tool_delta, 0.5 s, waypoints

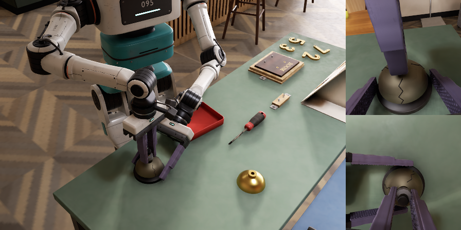R -82 755 745, 0 100 0, -63 0 -78, 25. L -82 810 745, -52 48 -71, -81 1 59, 98. Base. Camera 1677, -1 63 78, 100 1 0

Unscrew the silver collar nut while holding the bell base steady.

R500500500500501494512 L501500499500500500490
